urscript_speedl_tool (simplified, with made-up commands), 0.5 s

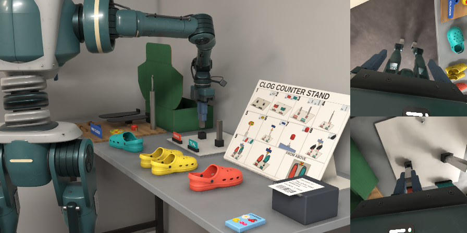R 103 400 1863, -1 100 1, 46 1 -89, 15. L -484 217 1709, 0 100 0, 100 0 -1, 110. Base. Camera 1294, 0 21 98, 100 1 0

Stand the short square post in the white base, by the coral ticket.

right: speedl(in_tool([0.003, 0.001, 0.021, 0.00, 0.00, 0.02]), a=5)
right: rq_move(255)
left: speedl(in_tool([0.000, 0.000, 0.000, 0.00, 0.00, 0.00]), a=5)
left: rq_move(0)
set_base([0.000, 0.000, 0.000])
